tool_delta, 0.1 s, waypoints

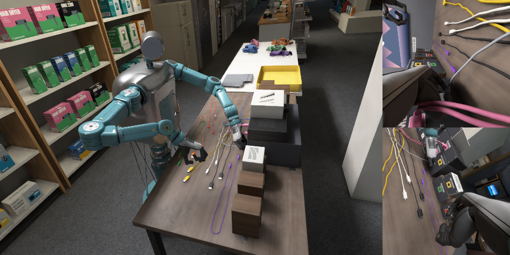R -57 665 766, 4 96 -27, 99 0 14, 12, tips 17 28 106, 18 66 107, 6 43 73. L 217 790 1011, 57 79 -22, 36 0 93, 4, tips 17 -33 106, 18 -60 107, 7 -44 70. Base. Camera 830, -6 52 85, 99 12 0

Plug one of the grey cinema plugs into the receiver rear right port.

R499499503501496502503t500498500i500502500m500500501 L501500491500500500512t500509501i499492500m499500504 B500501500
